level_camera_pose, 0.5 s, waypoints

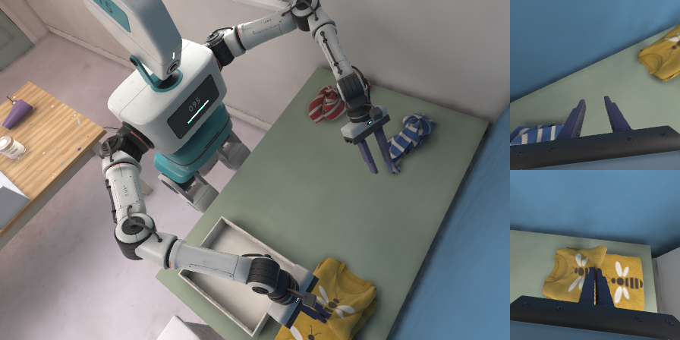R 0 878 61, 44 86 -25, -59 7 -81, 4. L 217 844 469, 32 82 -48, -83 0 -56, 45. Base. Camera 1004, -17 85 50, 98 20 0
R500720265544586475441507419004 L554711367532582452417500444045 B500500500

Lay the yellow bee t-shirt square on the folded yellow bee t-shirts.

R498720262544586475441507419001
